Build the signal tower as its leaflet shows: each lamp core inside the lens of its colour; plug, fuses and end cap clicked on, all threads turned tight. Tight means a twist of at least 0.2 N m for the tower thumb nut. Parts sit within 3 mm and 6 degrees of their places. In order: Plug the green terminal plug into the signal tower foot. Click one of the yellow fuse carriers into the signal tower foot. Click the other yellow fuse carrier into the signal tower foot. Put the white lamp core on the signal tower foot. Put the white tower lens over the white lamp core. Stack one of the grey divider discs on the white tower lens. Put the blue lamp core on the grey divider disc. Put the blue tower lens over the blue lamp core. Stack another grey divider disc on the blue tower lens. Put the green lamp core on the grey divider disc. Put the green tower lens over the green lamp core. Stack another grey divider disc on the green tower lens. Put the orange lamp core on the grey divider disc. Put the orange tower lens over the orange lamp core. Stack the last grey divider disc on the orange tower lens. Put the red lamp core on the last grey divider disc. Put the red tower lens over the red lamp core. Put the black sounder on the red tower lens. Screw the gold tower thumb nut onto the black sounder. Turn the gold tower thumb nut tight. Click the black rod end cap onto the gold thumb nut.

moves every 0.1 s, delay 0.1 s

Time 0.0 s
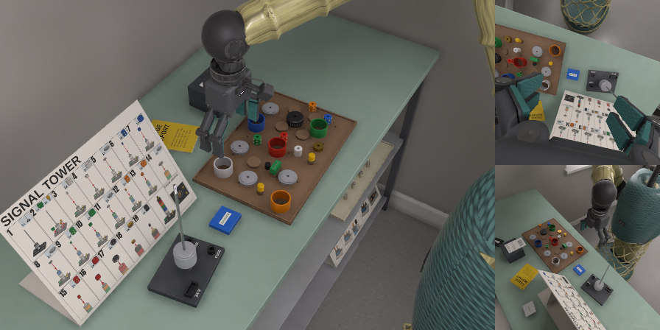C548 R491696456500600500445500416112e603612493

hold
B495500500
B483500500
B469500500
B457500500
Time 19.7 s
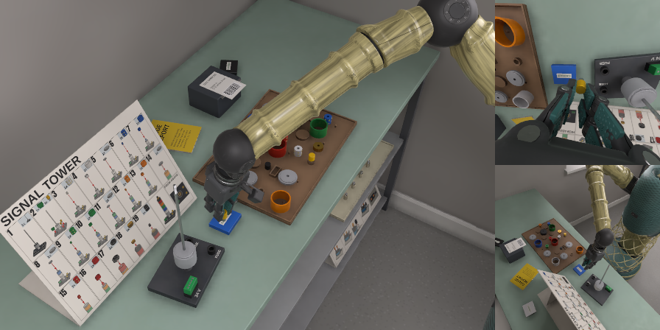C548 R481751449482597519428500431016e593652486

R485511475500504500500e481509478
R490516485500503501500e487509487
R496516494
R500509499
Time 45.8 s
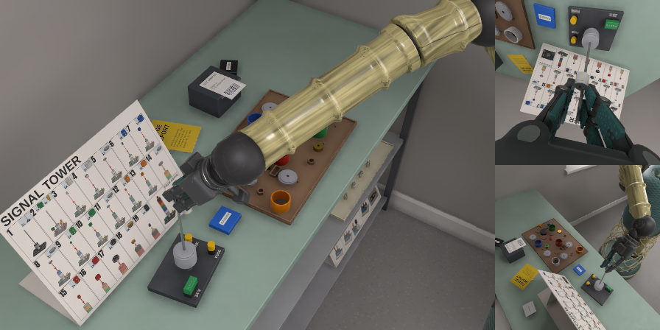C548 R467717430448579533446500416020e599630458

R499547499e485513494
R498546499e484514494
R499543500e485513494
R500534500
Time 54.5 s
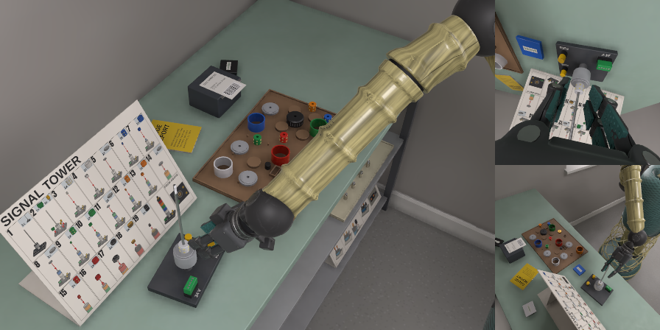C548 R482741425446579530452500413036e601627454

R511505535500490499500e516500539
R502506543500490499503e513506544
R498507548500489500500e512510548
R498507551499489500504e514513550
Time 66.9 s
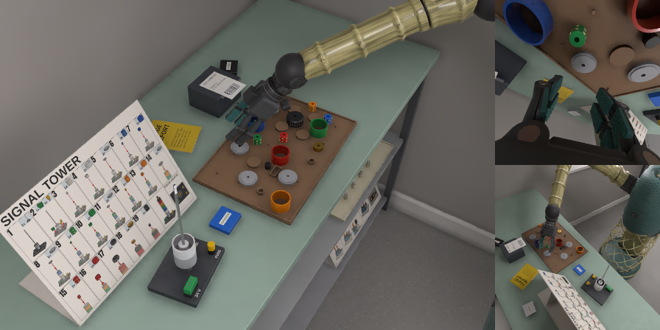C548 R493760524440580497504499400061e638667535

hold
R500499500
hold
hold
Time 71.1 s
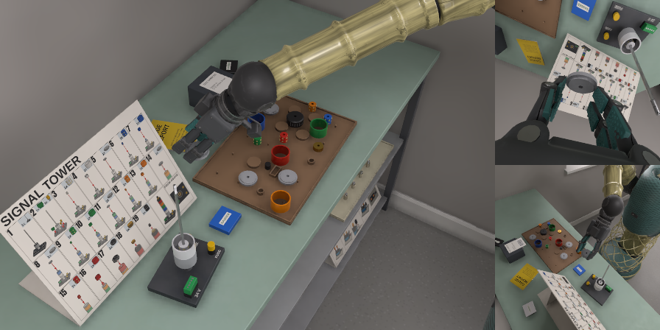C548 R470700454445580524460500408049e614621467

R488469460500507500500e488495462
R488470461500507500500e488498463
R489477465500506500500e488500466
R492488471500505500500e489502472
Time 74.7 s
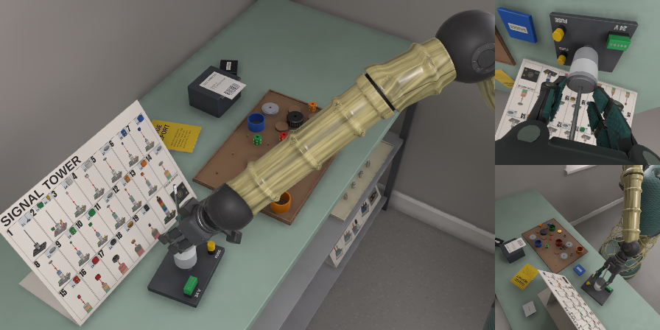C548 R464744430449580533446500416049e590634442

R500500500500500500512
hold
hold
hold
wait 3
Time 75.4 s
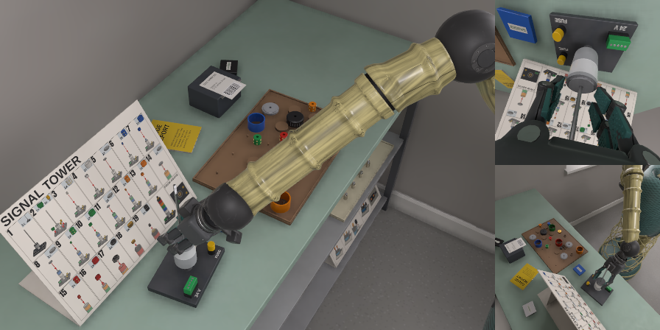C548 R464744430449580533446500416061e590634442

hold
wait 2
R508496494
R517491489
R524485485
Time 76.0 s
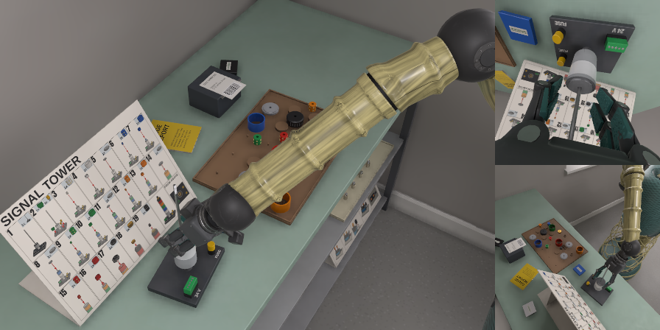C548 R467742428449580532446500416061e593631440

R527484485e520480494
R526489493500498500500e520483502
R524495504500495500497
R526500517500492499500
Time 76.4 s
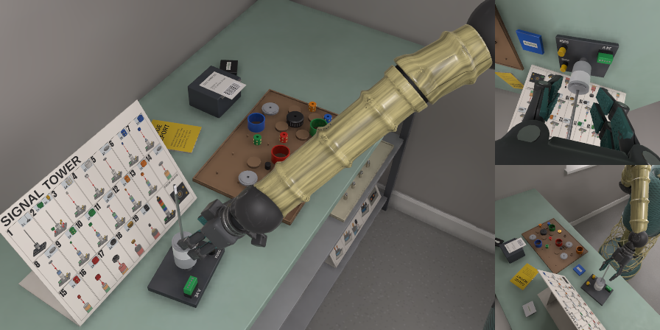C548 R478738425447579531449500414061e602623439

R531502527500489499496e525484531
R535504534499487500500e529485538
R537504538499485500500e532487541
R536505539500485499500e533491545
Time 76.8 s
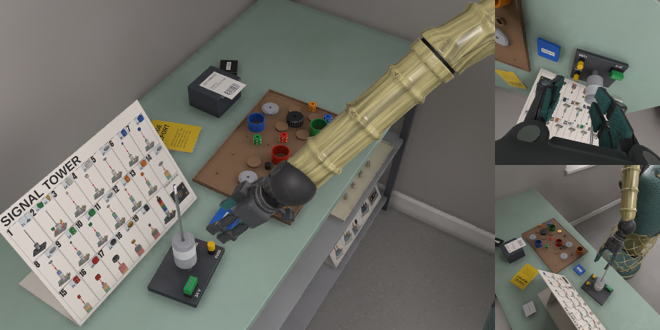C548 R493739439443579520467500406057e615616453

R534505540500485500495e533495550
R532506542500485500500e533501556
R531505545500485499500
R529505546500485499500
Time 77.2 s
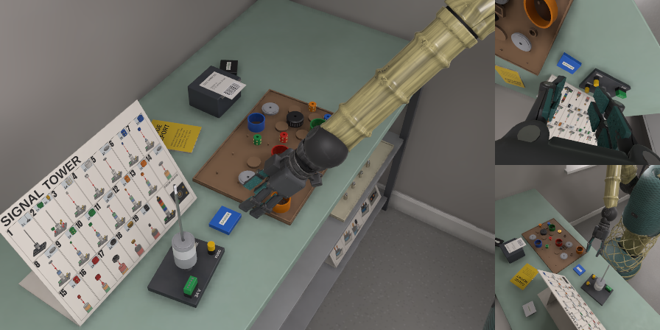C548 R507741457440580506490500401052e629616477

R527505546500485500496e537516562
R523504544500487500500e537520559
R520503541500488500500e538530564
R520504540500487500500e540539567
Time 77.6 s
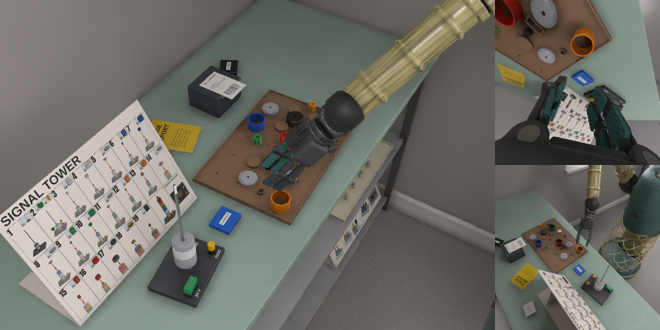C548 R518743476440580494510500401048e646626504

R520504541500487500500e542543563
R521504542501487500496e543545557
R522504544501486500500e544547551
R523504546500485500500e543546543
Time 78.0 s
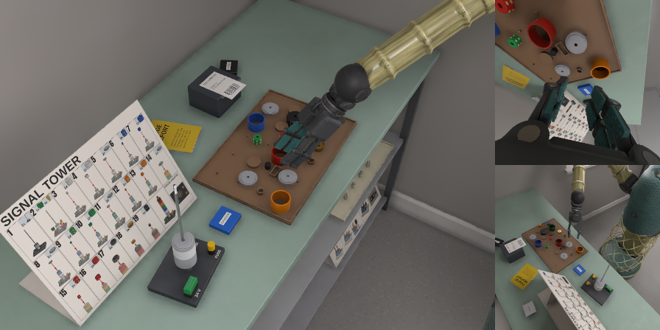C548 R528745495442580482530500405044e665645529

R524505548500485500500e541545536
R524505548500485500495e539549533
R524505547500485500500e536552530
R524505548501485500500e531548524
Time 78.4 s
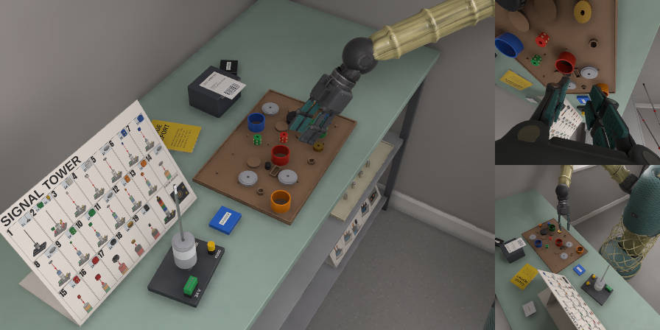C548 R539748515448579469551499414039e683666544

R524505549501485500500
R524505547500485500496
R524505546500485499500
R522506545501486499500
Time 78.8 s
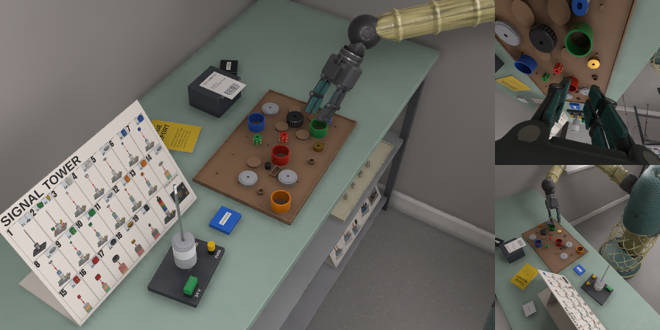C548 R550750536456579458569499428035e693682550

R518508538501488500500
R514511528501490500500
R508516516
R502517506501498499500
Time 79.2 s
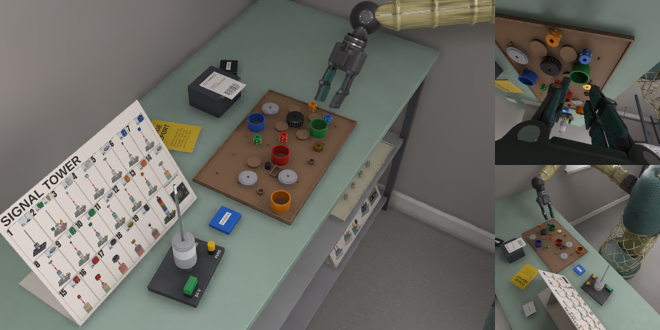C548 R556755549462579452578500438035e694687552

R500510501e497506502
hold
hold
hold
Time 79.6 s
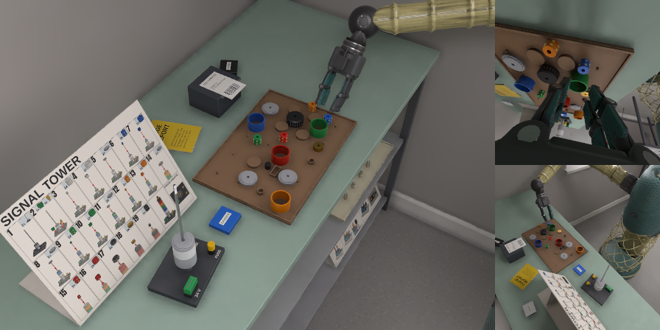C548 R557758550463580452579500439035e693689552

R499499499
hold
R499499499
hold
hold
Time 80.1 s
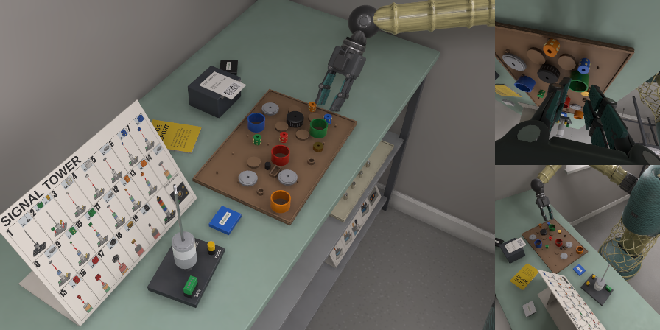C548 R556758550463580452579500439035e693689552

R500499499
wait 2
R499504499
R499511498
R499517498
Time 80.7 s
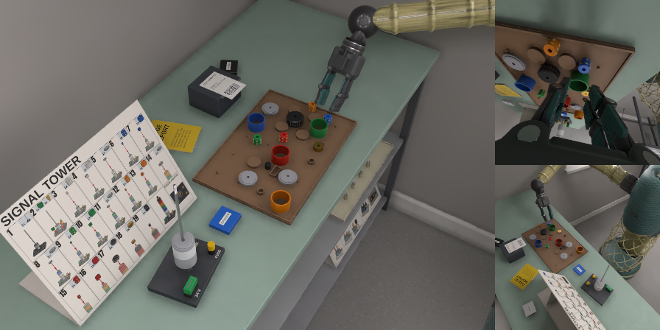C548 R556759550463580452579500439035e692689553

R499520498
R500518499
R500513499
R500507500
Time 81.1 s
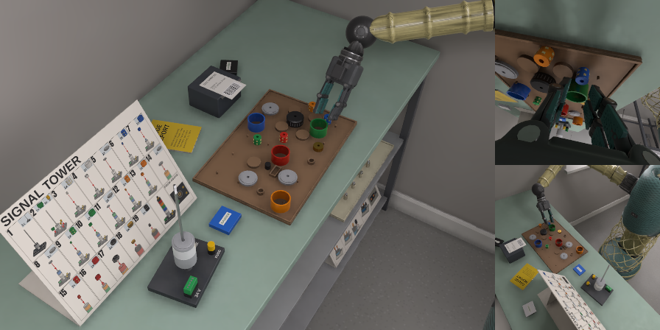C548 R556767549463580452579499439035e691691553

hold
hold
R500499499500500500476
hold
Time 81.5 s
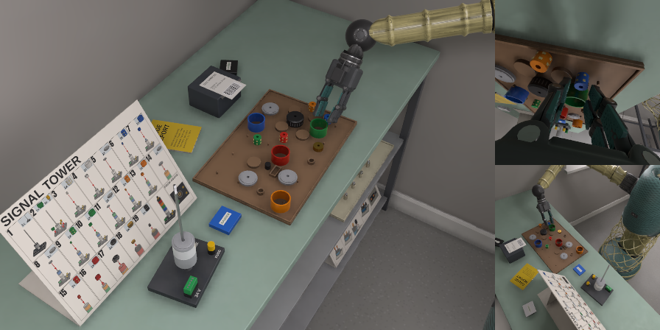C548 R556768549463580452579500439035e691692553

hold
hold
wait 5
R501500499
hold
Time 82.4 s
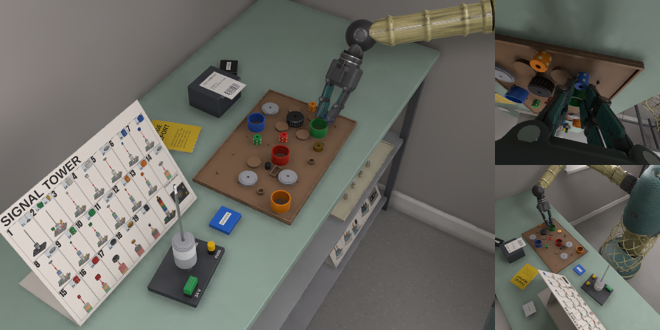C548 R556768549463580452579500439021e691692553

hold
hold
hold
Re502509502
Re505515503
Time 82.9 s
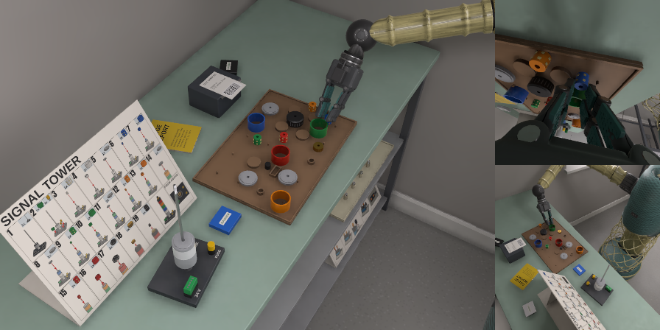C548 R556768549463580452579499439021e692693554

Re506516503
Re504516503
R500500500e504516503
Re503517503
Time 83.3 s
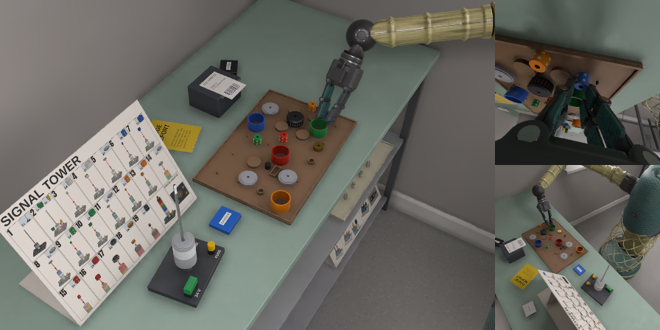C548 R556768549464580452579499439021e694700555

R500497500
R500489499e504503500
R499478499e504497499
R499469497e503491498
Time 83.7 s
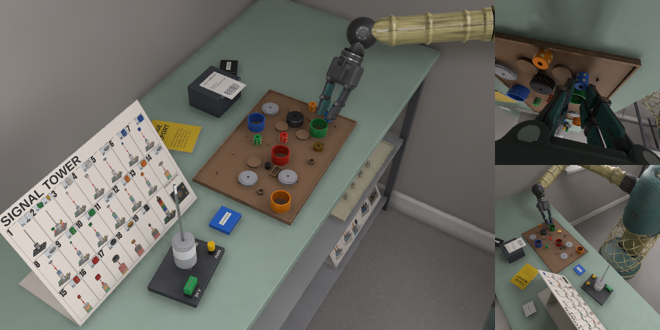C548 R556764549463580452579500438021e695702555

R495464493500501500500e500489498
R488467485500505500500
R482472476500508500500
R476475468500511500500
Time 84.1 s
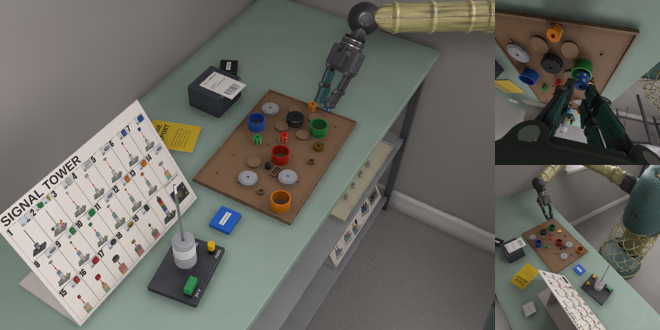C548 R551750543460580455574500433021e694696554

R472476463500512500500
R470476461500513500500
R470476461500514501500e482477494
R471475461500514501500e481476493
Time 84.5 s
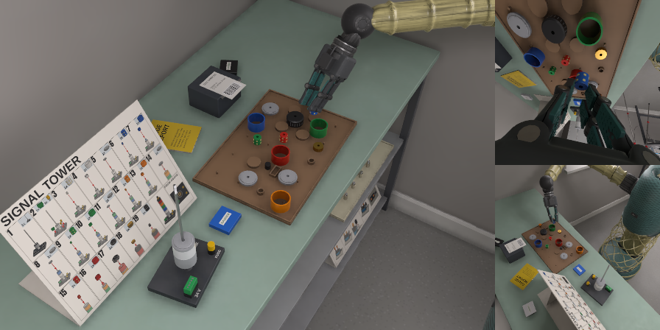C548 R539740527452580464560500420021e686686552

R471476461500513500500
R470476461500513500500
R470476461500514500500
R471475461500514501500e472461480
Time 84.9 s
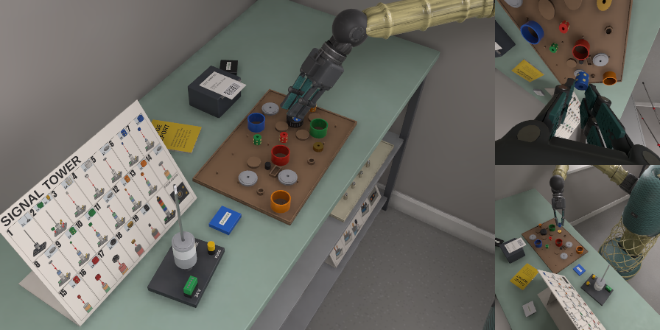C548 R526729511446580475542500409021e675671546

R471475461500513501500e470460477
R471476461500513500500e468458472
R471477461500513500500
R471477461500514500500
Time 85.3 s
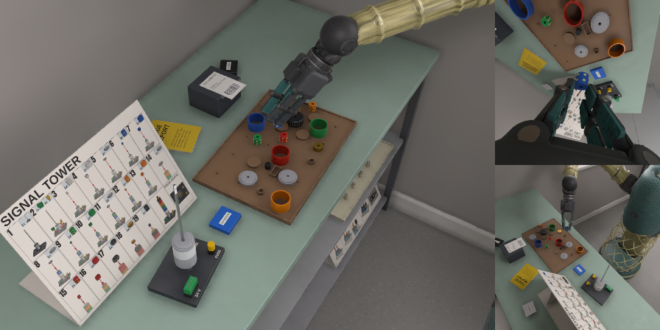C548 R513719494442580486523500403021e661653534

R471476461500514500500e467456458
R471476461500513500500e467460456
R471477461500513500500e467462452
R471476461500514500500e468465450
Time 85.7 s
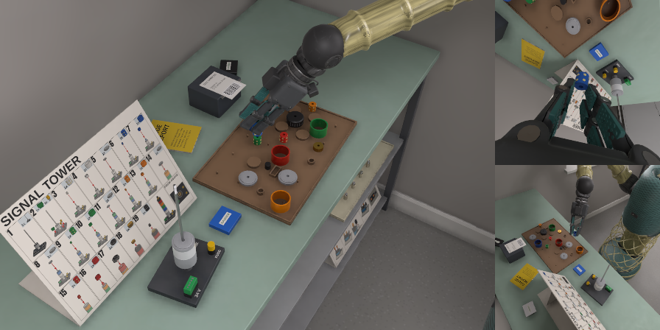C548 R500709478440580498503500400021e646635514

R471476461500514501500e469468448
R471476461500513501500e470472446
R472477462500513500500e470477446
R472477462500513500500e470482446
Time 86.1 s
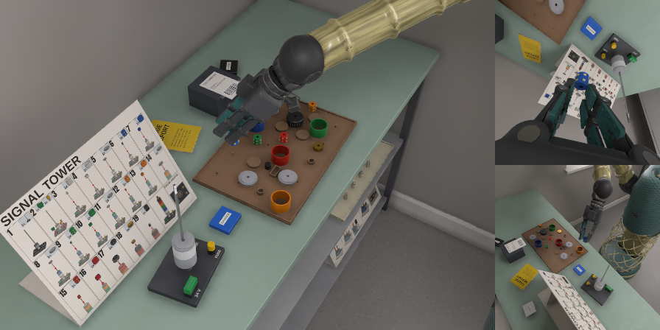C548 R487698461441580510482499402021e632623491

R471477462501513500500e470486446
R471476462501514500500e470490445
R472477462500514500500e471494446
R472478462500513500500e471498448
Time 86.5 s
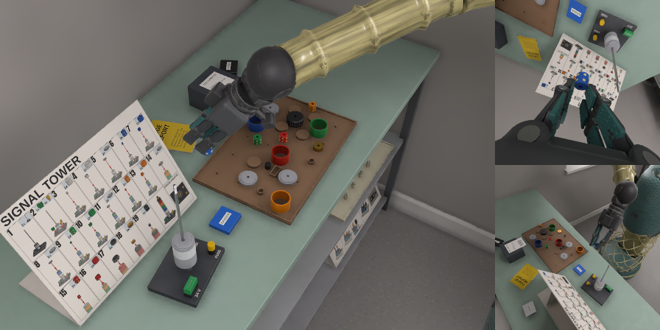C548 R475688445445580522462500407021e619618468

R473480465500512501500e472502451
R477487470500511501500e474507463
R483497477501508501500e477510475
R490509487501505500500
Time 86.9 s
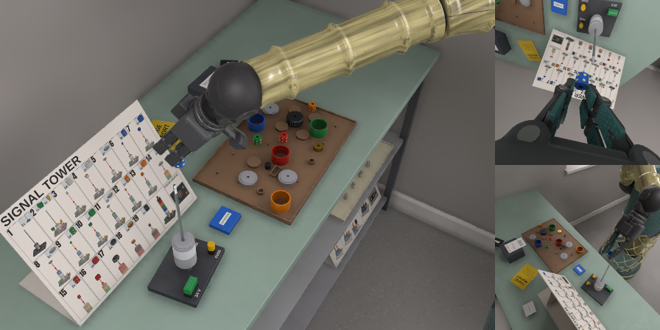C548 R465682431449580531448500415021e607621452

R496515494500502500500
R499509498
hold
hold
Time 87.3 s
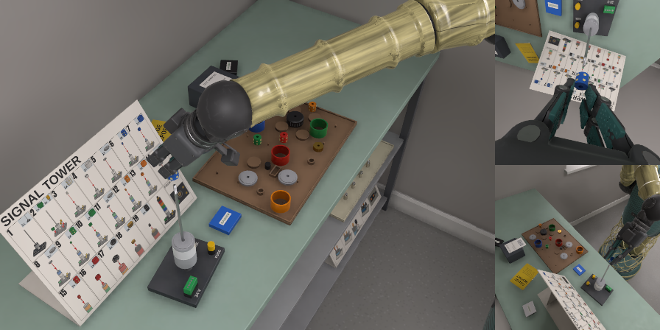C548 R464686430450580532446500416021e605622449

hold
R500507500
R500514501501500501500
R500516501
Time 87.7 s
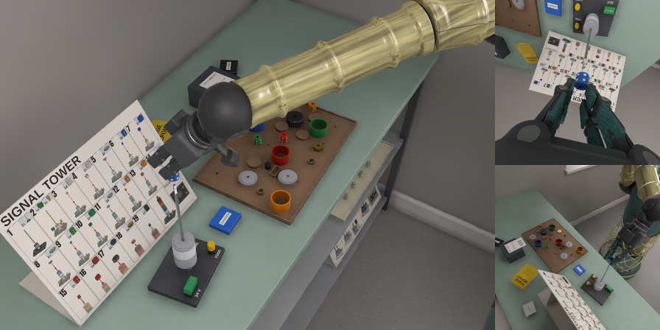C548 R463689430449580533446500416021e605622449

R501513500
R500510500e497502502
R500509500e497503503
hold
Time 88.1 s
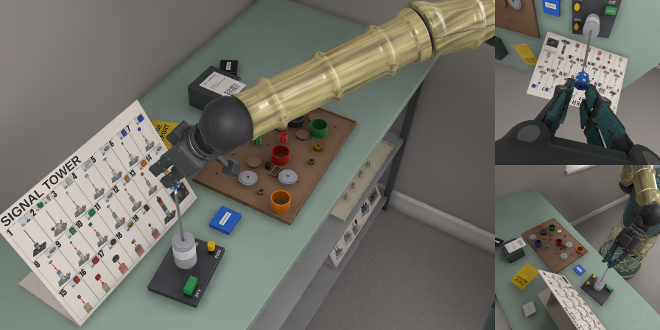C548 R463694430449579533446500416021e604623449

hold
hold
hold
R500501500
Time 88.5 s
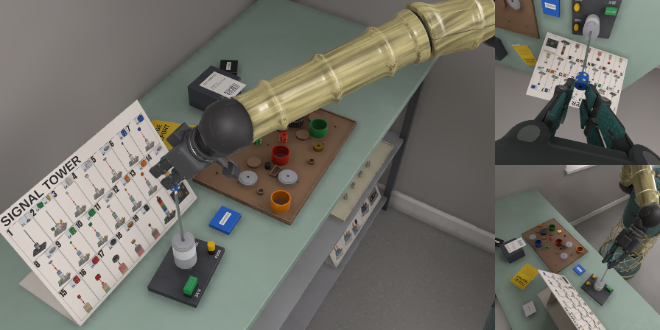C548 R463694430449579533446500416021e604623449

R500501501
hold
hold
hold
R500509500
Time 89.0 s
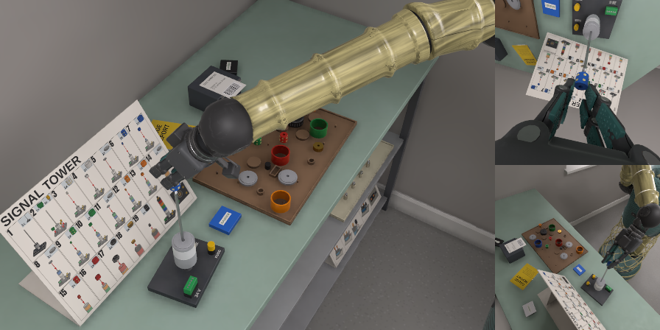C548 R463695430449579533446500416021e604623449

R500520500
R500533500
R500541500e490507498
R500545500e488509497
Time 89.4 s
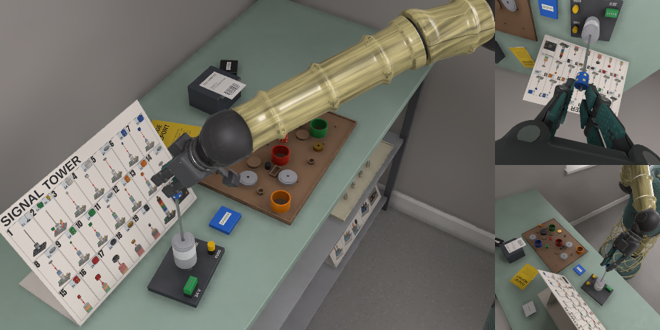C548 R463705430449579533446500416021e601625448

R500547500e487510495
R500547499e487511492
R501545500e487511493
R501538500e488509493
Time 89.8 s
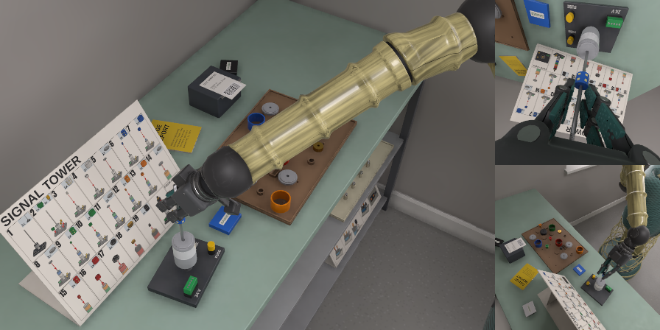C548 R463726430449579533446500416020e596630445

R501531500e490508494
R501521499
R501513499
R501504500
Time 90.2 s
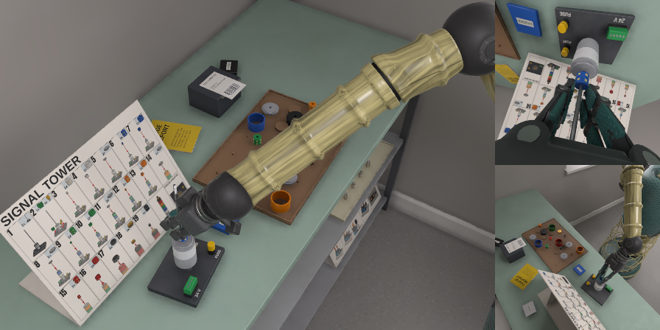C548 R463738430449579533446500416020e592632443

R501501500
hold
hold
R501500500500500499513
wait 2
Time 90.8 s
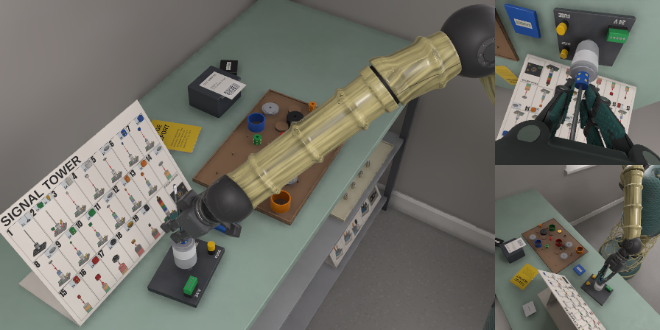C548 R463738430449579533446500416020e592633443

hold
hold
R500500500
hold
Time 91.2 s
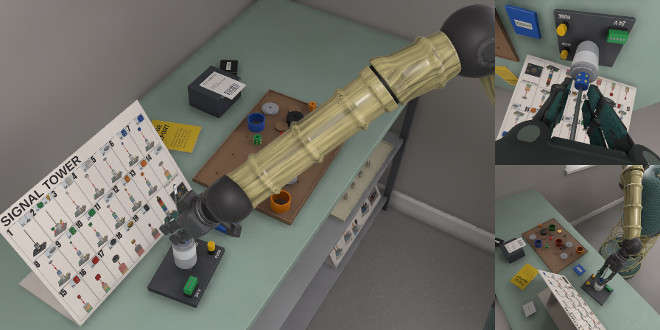C548 R464739430449580533446501416033e592633443

hold
hold
hold
R508495495
R516491490
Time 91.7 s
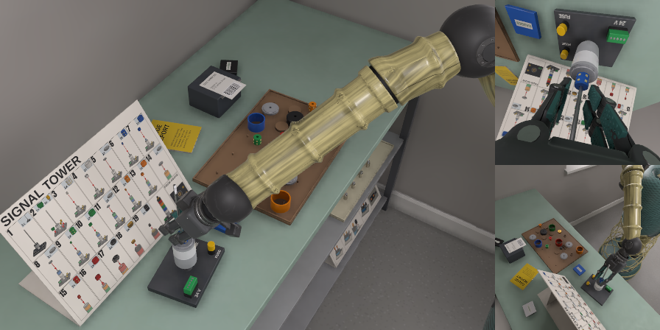C548 R464738430449580533446501416033e593632443

R524485484e518482492
R528484483e521480493
R529488490500499500500e522480497
R529494498500497500503e522482502
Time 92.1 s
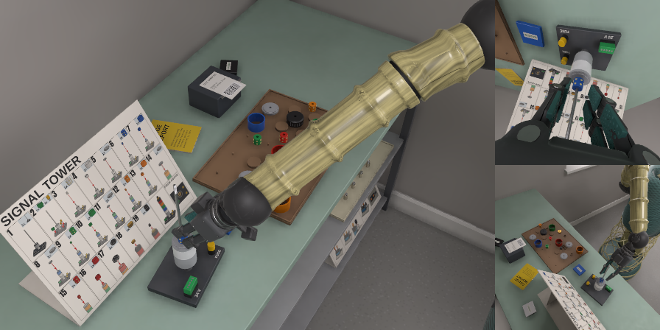C548 R474732424449579533446500416033e602623440

R528499510500496500500e522485511
R526502523500495499504e521488520
R518506535500494499500e516493529
R511507543500494500503e512498535
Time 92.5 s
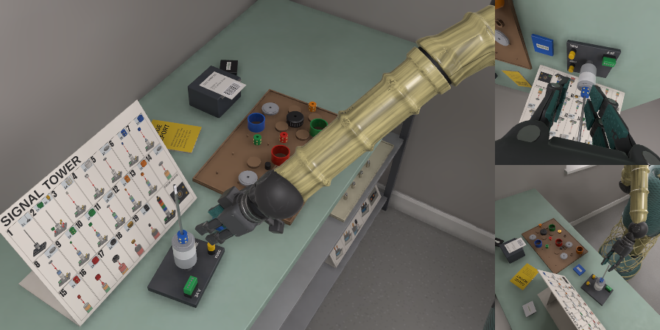C548 R486732430447579530452501412038e611618447

R507508547500494500500
R507508550500494500500
R508508551500494500500e512506545
R508508551500493499504e513509548
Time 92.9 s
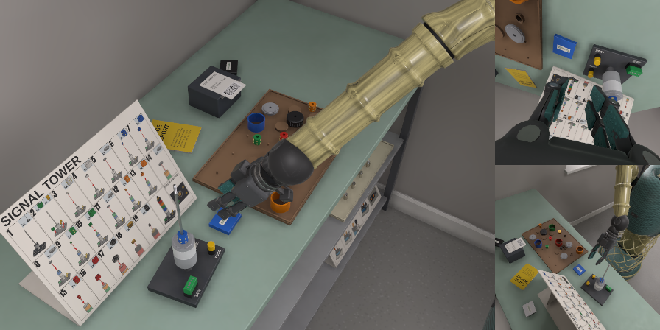C548 R489736451444579524461501408041e616619464

R507509552499493500500e515510546
R508509550500494500500e516512546
R508508550500494500503
R507507551500493500505
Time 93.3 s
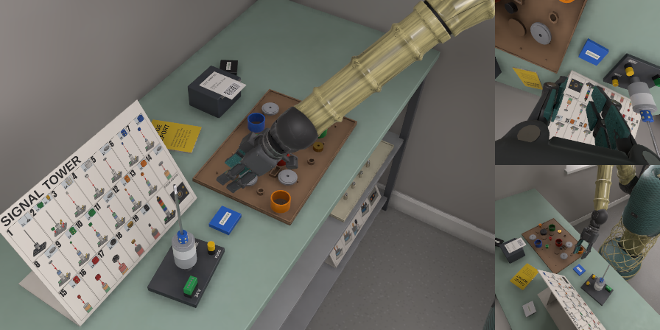C548 R493740473442580518471500404048e623624485

R508508551500493500500e520521550
R508508551500494500500e522525552
R507508551500494500500e523528551
R507508551500493500505e525532550
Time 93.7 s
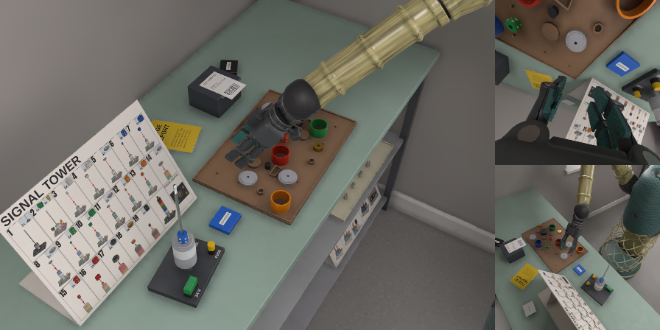C548 R497744496441580512481500402050e632635508

R508508551500493501500e526535549
R508507552500494501500e527538547
R508507551500494500500e526540543
R508509550500493500504e525542539
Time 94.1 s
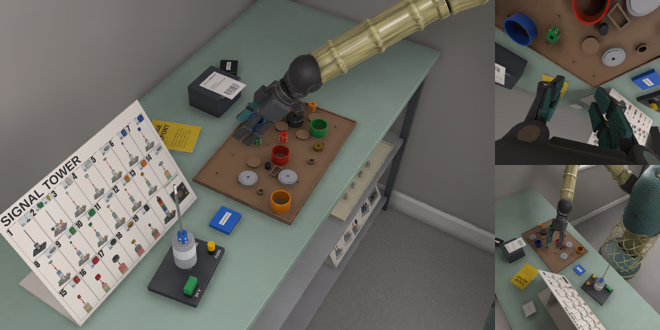C548 R500747518440580505491500400055e644652528

R507508550500493500500e524542535
R507508549500494500500e521540529
R507510541501495501500e516533522
R505513531501496501500e510527516
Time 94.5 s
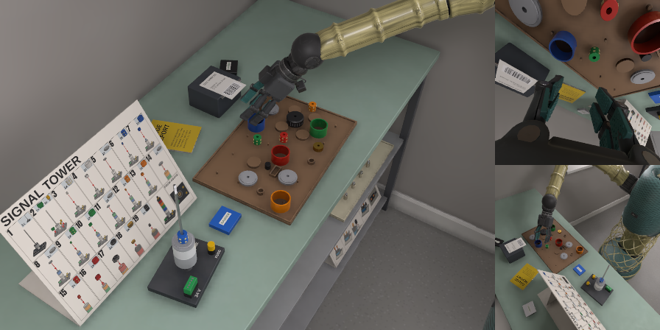C548 R503751540440580499501499400059e653669541

R502516518
R501518508500499500503
R500510502
hold
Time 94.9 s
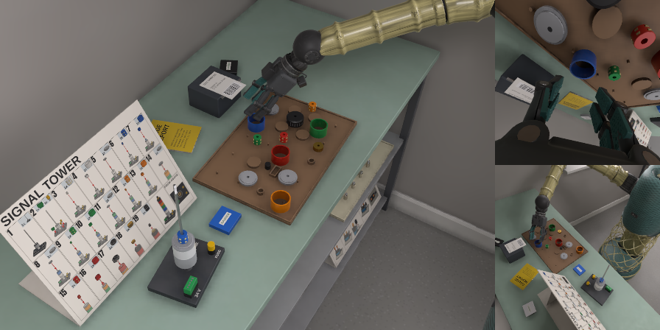C548 R505758547440580497504500400062e653675544

R500499499
hold
hold
hold
hold
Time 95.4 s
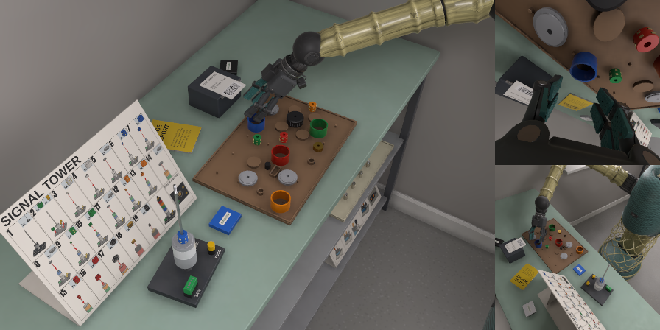C548 R505758547440580497504500400062e653675544

hold
hold
R500499498
hold
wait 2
